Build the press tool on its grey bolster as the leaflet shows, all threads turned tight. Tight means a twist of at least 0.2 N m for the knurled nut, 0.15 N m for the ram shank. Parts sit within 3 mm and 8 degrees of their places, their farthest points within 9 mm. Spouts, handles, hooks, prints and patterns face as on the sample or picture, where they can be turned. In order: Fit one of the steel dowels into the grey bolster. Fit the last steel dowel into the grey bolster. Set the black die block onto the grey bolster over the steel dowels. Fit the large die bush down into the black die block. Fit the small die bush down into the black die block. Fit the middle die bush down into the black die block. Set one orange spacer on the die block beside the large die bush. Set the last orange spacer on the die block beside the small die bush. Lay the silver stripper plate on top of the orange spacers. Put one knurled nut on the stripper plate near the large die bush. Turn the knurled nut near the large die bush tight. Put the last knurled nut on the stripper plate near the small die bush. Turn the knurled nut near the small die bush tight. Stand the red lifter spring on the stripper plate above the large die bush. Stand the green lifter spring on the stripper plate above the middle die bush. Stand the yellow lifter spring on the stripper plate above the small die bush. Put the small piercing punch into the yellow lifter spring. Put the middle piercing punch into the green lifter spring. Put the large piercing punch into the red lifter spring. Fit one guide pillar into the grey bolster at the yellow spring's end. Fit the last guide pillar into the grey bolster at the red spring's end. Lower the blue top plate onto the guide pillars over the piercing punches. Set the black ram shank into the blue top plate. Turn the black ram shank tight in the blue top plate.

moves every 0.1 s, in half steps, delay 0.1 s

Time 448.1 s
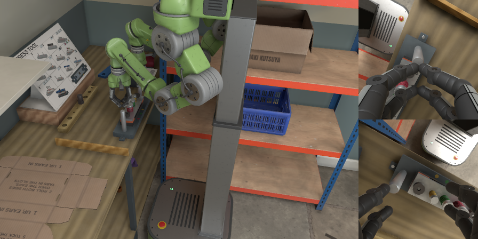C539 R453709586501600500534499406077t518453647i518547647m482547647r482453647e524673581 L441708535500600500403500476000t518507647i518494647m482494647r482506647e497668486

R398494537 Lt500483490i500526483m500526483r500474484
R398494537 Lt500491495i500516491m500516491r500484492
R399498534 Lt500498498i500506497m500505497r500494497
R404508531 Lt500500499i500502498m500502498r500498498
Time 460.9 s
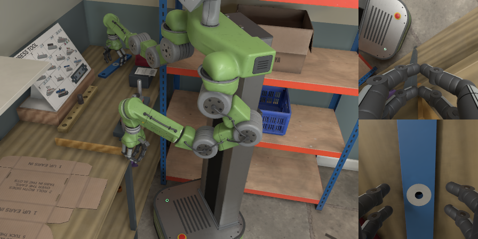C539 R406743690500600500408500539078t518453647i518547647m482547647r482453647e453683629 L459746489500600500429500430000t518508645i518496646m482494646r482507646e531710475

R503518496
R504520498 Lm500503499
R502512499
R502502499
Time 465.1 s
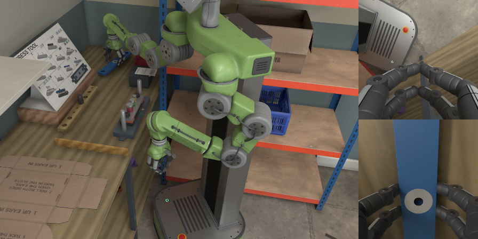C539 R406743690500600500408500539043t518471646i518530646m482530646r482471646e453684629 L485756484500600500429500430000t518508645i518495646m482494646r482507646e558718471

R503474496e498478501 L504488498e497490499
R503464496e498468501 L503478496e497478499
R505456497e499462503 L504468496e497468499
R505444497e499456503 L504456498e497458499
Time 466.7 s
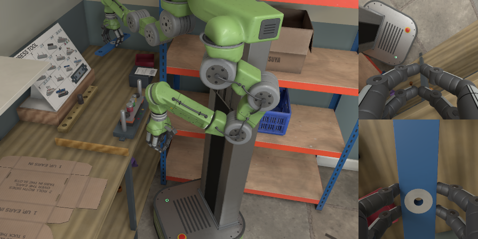C539 R406710690500600500408500539043t518471646i518530646m482530646r482471646e454651629 L485723484500600500429500430000t518508645i518496646m482494646r482507646e558685471

R503448496e497454504 L504460496e497462499
R504450496e498456501 L504464498e497464499
R504450496e499456503 L504462498e497462499
R505448497e499454503 L503462496e497462499
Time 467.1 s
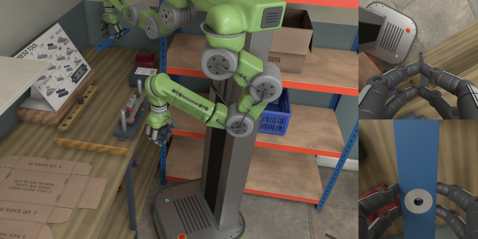C539 R406702690500600500408500539043t518471646i518530646m482530646r482471646e453645629 L485716484500600500429500430000t518508645i518496646m482494646r482507646e558679471

R505456497e499458503 L504470496e500466500
R504468496e498466501 L505480497e500476500
R504480496
hold
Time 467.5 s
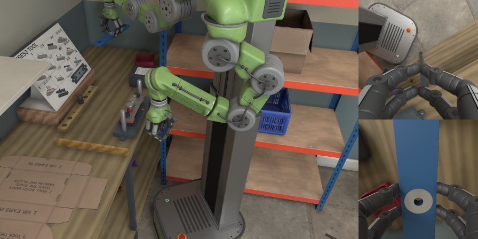C539 R406697690500600500408500539043t518471646i518530646m482530646r482471646e454638629 L485710484500600500429500430000t518508645i518496646m482494646r482507646e558672471

hold
Re498492501 Le497498499
hold
B501501500
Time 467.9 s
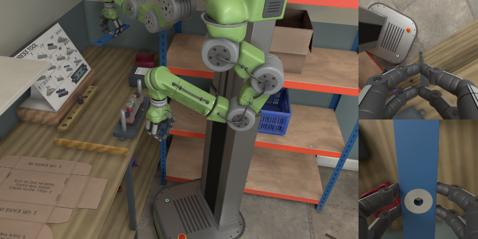C539 R406697690500600500408500539043t518471646i518530646m482530646r482471646e454637629 L485710484500600500429500430000t518508645i518496646m482494646r482507646e558672471

B505509500
B513523500
B521536499
B524542499
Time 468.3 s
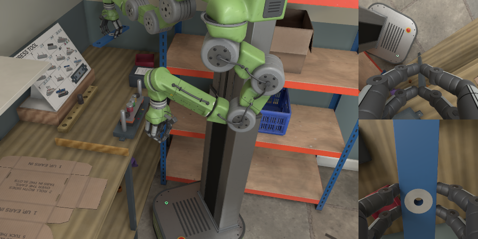C539 R405698683500600499408500539043t518471646i518530646m482530646r482471646e452638619 L484710477500600499429499430000t518508645i518496646m482494646r482507646e557672461

B523540500
B518532500
R505492506500500500500 B510518500
hold
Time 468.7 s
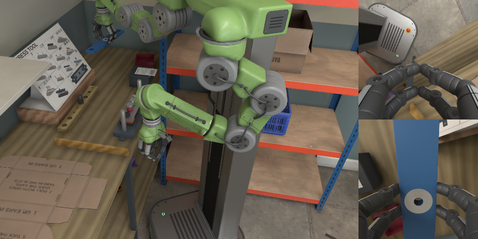C539 R401695662500600501408500539043t518471646i518530646m482530646r482471646e449637604 L481711456500600501429501430000t518508645i518496646m482494646r482507646e554671445

R509500522 L507494519
hold
hold
hold
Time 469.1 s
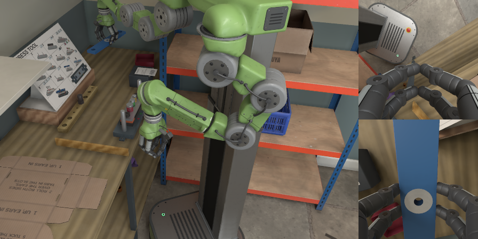C539 R403698668500600499408500539043t518471646i518530646m482530646r482471646e450637605 L482710462500600499428499430000t518508645i518496646m482494646r482507646e554671446

hold
hold
hold
hold
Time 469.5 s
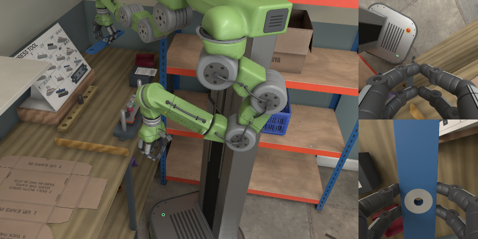C539 R402696665500600501408500539043t518471646i518530646m482530646r482471646e450637604 L481710458500600500429500430000t518508645i518496646m482494646r482507646e554671446

R504492500
R496486484500498500500 L504500498
R491480464
R485478449501496502500
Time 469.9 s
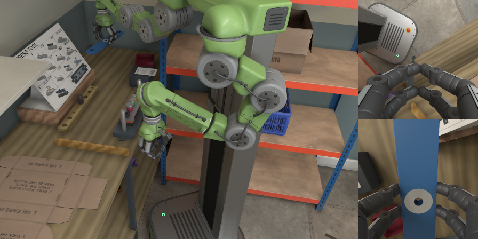C539 R401697663500600500408500538043t518471646i518530646m482530646r482471646e449638602 L481710460500600500429500430000t518508645i518496646m482494646r482507646e554672446

R484480441501494502500
R479480432500492500500
R475480425500492500500
R472482418500492500500
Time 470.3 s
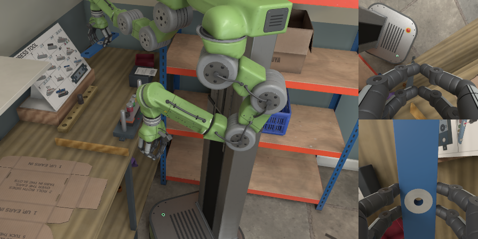C539 R395695649500600501406500534043t518471646i518530646m482530646r482471646e449643593 L481710459500600500429500430000t518508645i518496646m482494646r482507646e554672446

R475482414500492500500
R475482412500492500500
R475482412498492501500
R478484412498492501500 Lm500504499
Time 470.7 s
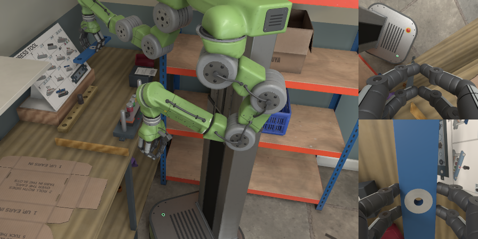C539 R390694634500600501404500529043t518471646i518530646m482530646r482471646e448645585 L481710459500600500429500430000t518508645i518496646m482494646r482507646e554672446

R481484413498490501500e499510458
R483486412499490498500 Lm500504498
R484488412499492498500 Lm500504498
R486488411498492501500
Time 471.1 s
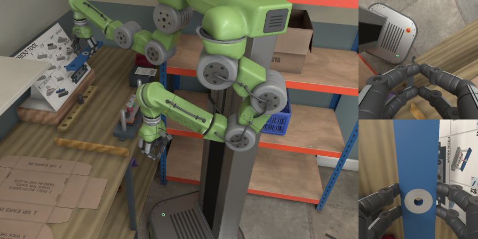C539 R385693615500600501402500522043t518471646i518530646m482530646r482471646e449648575 L481710459500600500429500430000t518508645i518496646m482494646r482507646e554672446

R490490409498490501500
R492492410500490500500
R497494410500492500500 Li500503499
R499494409498492501500
